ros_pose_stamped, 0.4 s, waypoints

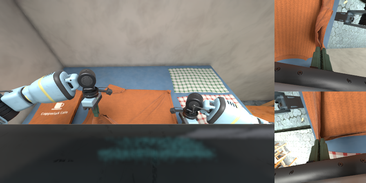R 236 -270 869, -38 3 -92, 92 -3 -38, 3. L 297 223 966, -38 2 -92, -92 2 38, 3. Base. Head 0 52. Camera 81 0 1438, 62 0 -78, 0 -100 0
right_pose: {position: {x: 0.2357, y: -0.2697, z: 0.8689}, orientation: {x: -0.705, y: -0.682, z: 0.128, w: 0.146}}
right_gripper: {position: 0.0028}
left_pose: {position: {x: 0.2971, y: 0.2226, z: 0.9660}, orientation: {x: 0.685, y: -0.702, z: -0.142, w: 0.133}}
left_gripper: {position: 0.0035}
base: {forward: 0.0000, left: 0.0000, turn_left: 0.000}
head: {pan: -0.001, tilt: 0.902}

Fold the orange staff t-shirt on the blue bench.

right_pose: {position: {x: 0.2488, y: -0.2698, z: 0.8574}, orientation: {x: -0.698, y: -0.674, z: 0.162, w: 0.180}}
right_gripper: {position: 0.0058}
left_pose: {position: {x: 0.3326, y: 0.2219, z: 0.9342}, orientation: {x: 0.679, y: -0.695, z: -0.173, w: 0.165}}
left_gripper: {position: 0.0050}
base: {forward: 0.0001, left: 0.0000, turn_left: 0.000}
head: {pan: -0.003, tilt: 0.900}
